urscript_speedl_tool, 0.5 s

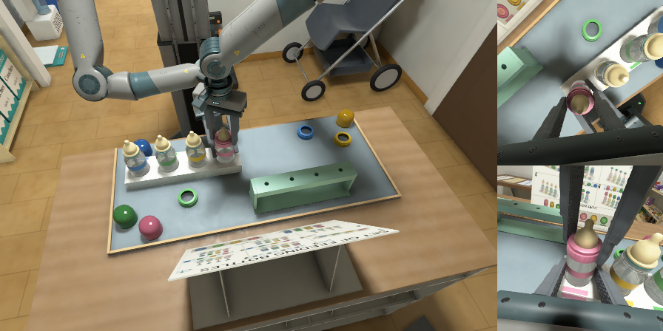R -69 696 568, 24 53 -81, -96 -1 -28, 57. L -69 630 568, 0 100 1, -95 0 32, 56. Base. Camera 764, 0 80 59, 100 -1 0

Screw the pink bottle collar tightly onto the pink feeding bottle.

speedl(in_tool([0.000, 0.000, 0.000, 0.00, 0.00, 0.00]), a=5) # right
rq_move(148) # right
speedl(in_tool([0.000, 0.000, 0.001, -0.01, 0.00, 1.26]), a=5) # left
rq_move(162) # left
set_base([0.000, 0.000, 0.000])
